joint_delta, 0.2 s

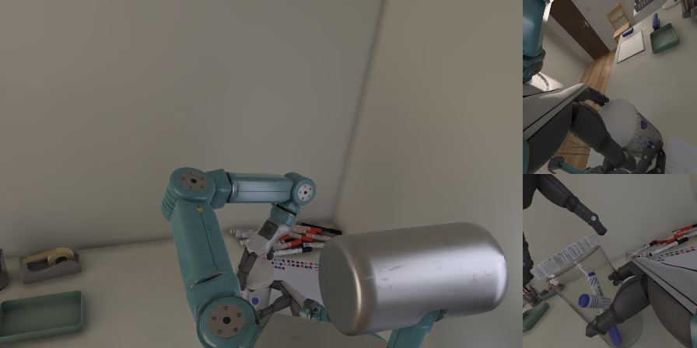R joints 59 -21 -79 44 119 -15 1, 425 347 79, -46 83 -31, 87 49 0, 88, tips 15 -7 124, 21 98 127, 4 94 126. L joints 120 52 -116 93 119 -112 -148, 420 352 186, -1 3 -100, 99 -13 -1, 96, tips 15 16 121, 21 -109 123, 5 -110 124. Torso joints 228. Camera -356 25 994, 77 34 -54, 46 -88 11

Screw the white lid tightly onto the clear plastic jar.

R500500500499500501500486t502537502i500480502m500491500 L496546508462579550651500t500502499i500496496m499498499
